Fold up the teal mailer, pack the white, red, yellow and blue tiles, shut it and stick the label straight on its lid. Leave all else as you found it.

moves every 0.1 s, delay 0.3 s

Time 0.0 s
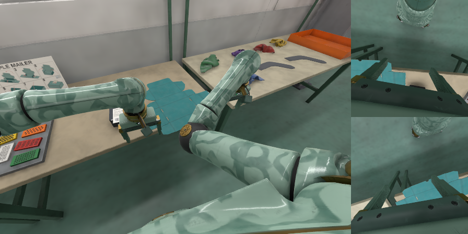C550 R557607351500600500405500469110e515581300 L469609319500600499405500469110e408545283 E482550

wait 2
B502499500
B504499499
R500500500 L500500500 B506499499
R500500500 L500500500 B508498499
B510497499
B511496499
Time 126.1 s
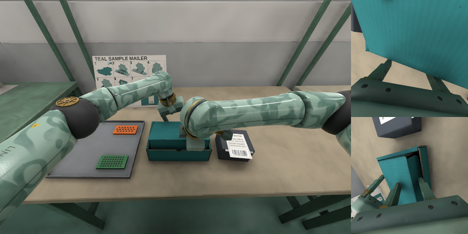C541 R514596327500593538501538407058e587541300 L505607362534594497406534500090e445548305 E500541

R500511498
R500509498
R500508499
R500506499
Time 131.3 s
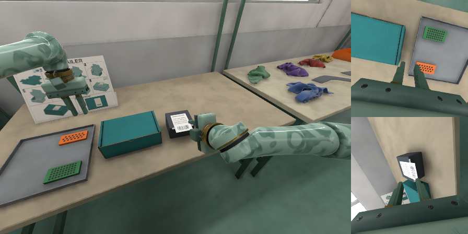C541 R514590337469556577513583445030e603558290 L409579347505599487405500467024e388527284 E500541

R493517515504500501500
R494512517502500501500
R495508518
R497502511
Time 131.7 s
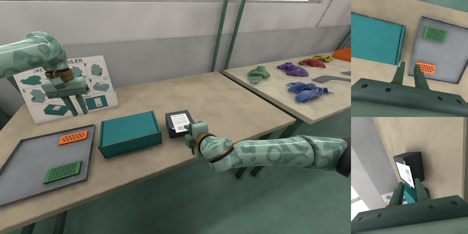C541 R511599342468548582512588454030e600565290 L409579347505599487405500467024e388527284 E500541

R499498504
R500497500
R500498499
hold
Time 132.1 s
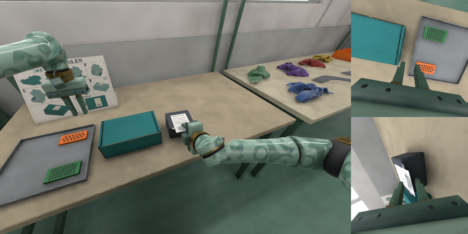C541 R509602348468547582512588455030e598566291 L409579347505599487405500467024e388527284 E500541

R500499499500500500470
hold
hold
R501504500
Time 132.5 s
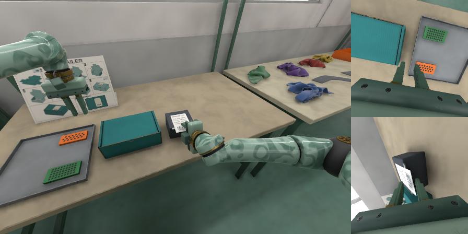C541 R509602348468547582512588454019e598566291 L409579347505599487405500467024e388527284 E500541

R501505499495499499500e500493503
R501502499489499497500e499483507
R501497499484500496500
R500491500482500496500
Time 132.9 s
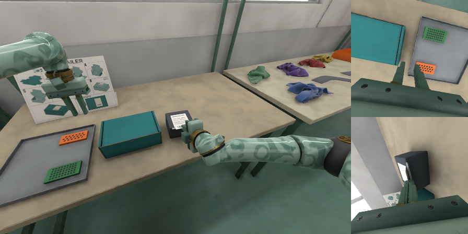C541 R509600349468546583512589455000e598565292 L409579347505599487405500467024e388528284 E500541

R500483501484500496500
R499476503488500497500
R497474507492500498500
R496474510
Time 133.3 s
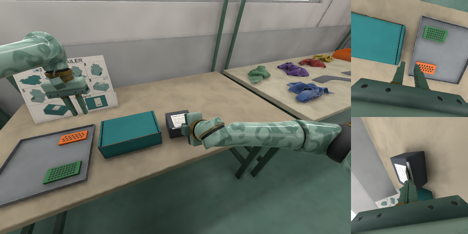C541 R509596349471565570516576437000e596554295 L409579347505599487405500467024e388527284 E500541

R496472512
R497471513
R497468511
R498464506e497476501
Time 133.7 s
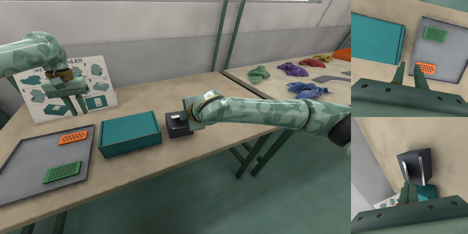C541 R508585353472570566518571432000e593545298 L409579347505599487405500467024e388527284 E500541

R500470502
R500484500
hold
R500499500
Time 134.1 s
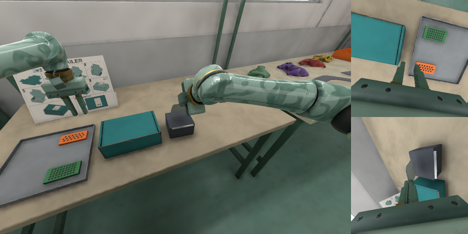C541 R507572357472570566518571432000e592537298 L409579347505599487405500467024e388527284 E500541

hold
R489499498500499500500
R467499498500497500500
R450499498500497500500
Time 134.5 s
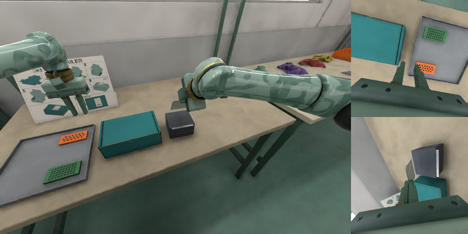C541 R507571357472570566518571432000e591536298 L409579347505599487405500467024e388527284 E500541

R444499497500497500500
R445499496500496500500
R446499496500496500500
R448501495501497500500
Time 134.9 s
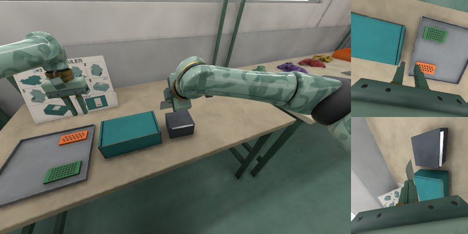C541 R489571356470571564520570432000e577536303 L409579347505599487405500467024e388527284 E500541

R451504494501498500500
R455507492
R460509491500499501500
R470509492
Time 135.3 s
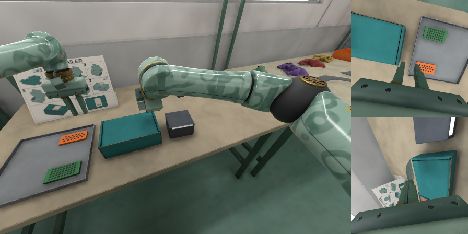C541 R467572354468571563524570433000e557536304 L409579347505599487405500467024e388527284 E500541

R486505495
R497501498
hold
hold
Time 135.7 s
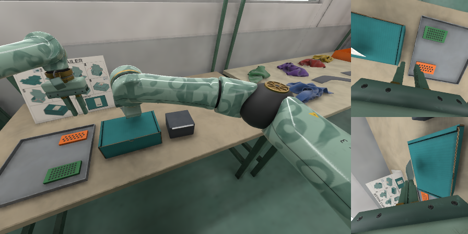C541 R455575352467571563524570433000e545538303 L409579347505599487405500467024e388527284 E500541

R500504500
R500509501
R500513501
R500515498 L503500501
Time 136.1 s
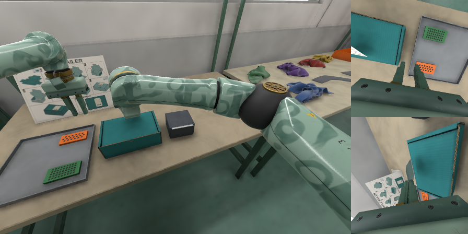C541 R455576352466570563524571433000e545539303 L409579347505599487405500467024e388527284 E500541

R503517491e504505501 L518505507
R506518484501500500500 L535511513
R508520483505500501500 L544515516
R506521485509500503500 L545515517
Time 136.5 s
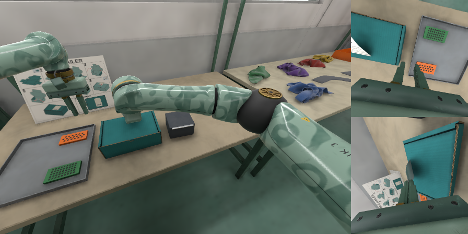C541 R455582351466570563524571433000e546542303 L412580348505599487405501467024e390528286 E500541

R504520488512500504500 L544514517
R503518491513500505500 L543515517
R502516494513500505500 L542517516
R502514496512500504500 L540519514
